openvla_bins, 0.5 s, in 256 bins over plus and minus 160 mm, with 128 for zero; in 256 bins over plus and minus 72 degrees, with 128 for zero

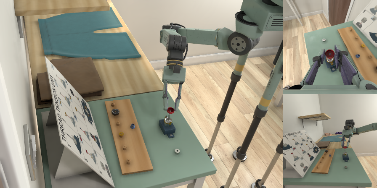R 113 45 1179, -9 98 -15, -99 -10 -2, 28. Camera 885, 9 -77 -63

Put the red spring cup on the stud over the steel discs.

125 143 141 128 128 128 43
